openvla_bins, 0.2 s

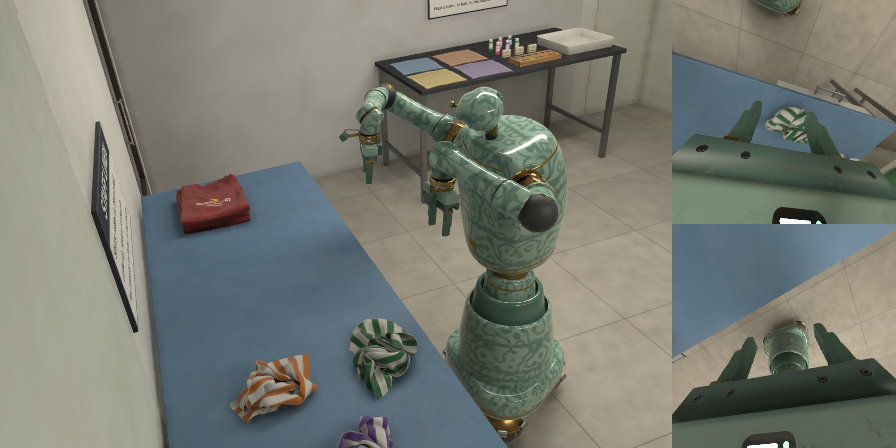R 108 -170 2014, 0 86 51, -6 -51 86, 80. L 290 6 1655, 2 88 48, 41 43 -81, 60. Base. Camera 1986, -9 -85 -51

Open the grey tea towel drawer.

128 128 128 128 128 128 185 128 128 128 128 128 128 139 108 158 129
